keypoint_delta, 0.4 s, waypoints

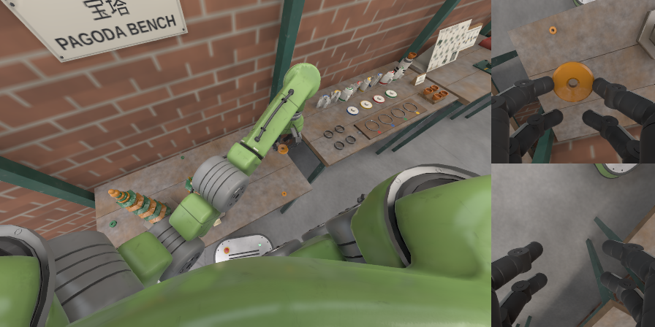R 472 636 142, -1 100 0, -89 -1 46, 57, tips 18 -37 146, 18 36 147, -18 36 146, -18 -36 147. L 133 504 365, 0 100 0, -99 0 -15, 35, tips 18 25 146, 18 -26 146, -18 -18 145, -18 18 145. Base. Camera 952, -1 87 48, 100 1 0

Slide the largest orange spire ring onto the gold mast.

R496498499505499499496500502i500500500m500501500r500499500 L494499499515499502489499498t500498500i500504499m500496502r500504502 B482595528
